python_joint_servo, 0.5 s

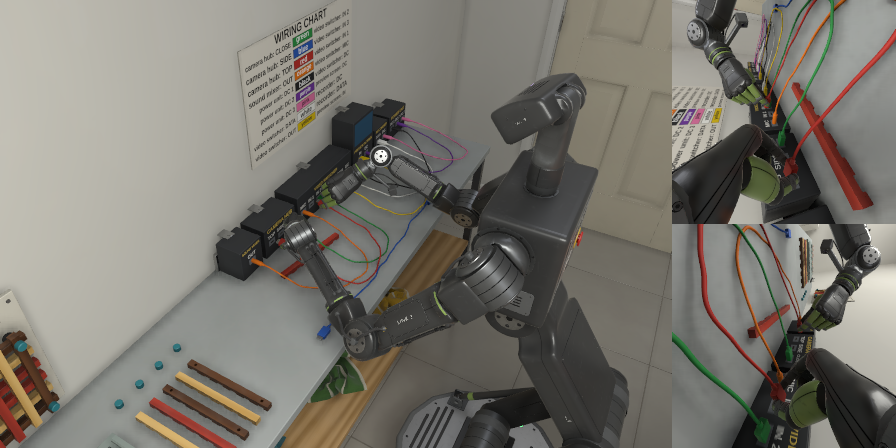R joints 35 14 -9 82 54 -70 -98, 637 -153 908, 72 3 -70, -2 100 2, 7, tips 14 32 124, 15 61 125, 7 45 63, -10 43 56, -22 42 51. L joints 40 13 -28 82 48 -58 -80, 636 55 908, 71 -1 -70, -1 100 -2, 6, tips 19 -32 124, 15 -61 126, 6 -45 62, -10 -43 56, -22 -42 51. Torso joints 432. Base. Camera -106 1000 1911, 41 -67 -62, -86 -51 -1
right.servo_j([0.613, 0.237, -0.151, 1.424, 0.940, -1.215, -1.715])
right.gripper.move(0.007)
right.move_thumb(0.014, 0.032, 0.124)
right.move_index(0.015, 0.061, 0.125)
right.move_middle(0.007, 0.045, 0.063)
right.move_ring(-0.010, 0.043, 0.056)
right.move_little(-0.022, 0.042, 0.051)
left.servo_j([0.695, 0.224, -0.493, 1.431, 0.842, -1.017, -1.390])
left.gripper.move(0.006)
left.move_thumb(0.019, -0.032, 0.124)
left.move_index(0.015, -0.061, 0.126)
left.move_middle(0.006, -0.045, 0.062)
left.move_ring(-0.010, -0.043, 0.056)
left.move_little(-0.022, -0.042, 0.051)
torso.move(0.432)
base.move(0.000, 0.000, 0.000)

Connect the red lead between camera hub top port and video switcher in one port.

right.servo_j([0.615, 0.234, -0.152, 1.402, 0.943, -1.202, -1.730])
right.gripper.move(0.000)
right.move_thumb(0.017, 0.045, 0.120)
right.move_index(0.017, 0.049, 0.121)
right.move_middle(0.007, 0.045, 0.062)
right.move_ring(-0.010, 0.043, 0.055)
left.servo_j([0.691, 0.222, -0.495, 1.417, 0.844, -1.003, -1.402])
left.gripper.move(0.000)
left.move_thumb(0.017, -0.045, 0.120)
left.move_index(0.017, -0.047, 0.121)
left.move_little(-0.021, -0.041, 0.052)
